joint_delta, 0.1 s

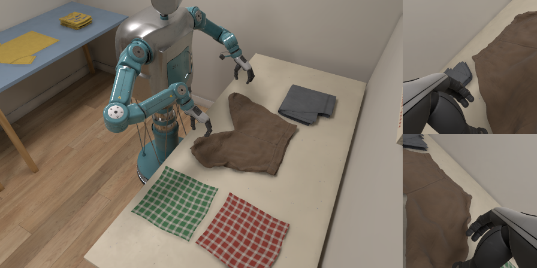R joints 53 66 -64 142 34 -82 73, 394 -237 925, -2 0 -100, 100 -1 -2, 52, tips 15 13 124, 21 80 125, 4 80 125. L joints 24 52 -29 141 29 -93 54, 397 236 923, -2 0 -100, -100 0 2, 52, tips 15 -13 124, 21 -81 126, 4 -80 126. Torso joints 308. Base. Camera 861 -1068 1852, -34 62 -71, 87 49 0

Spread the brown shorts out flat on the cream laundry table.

R556476535466583469460499t500500500i500500500m500500500 L589466505467558440476501t500501500i500500500m500500500 B500500500
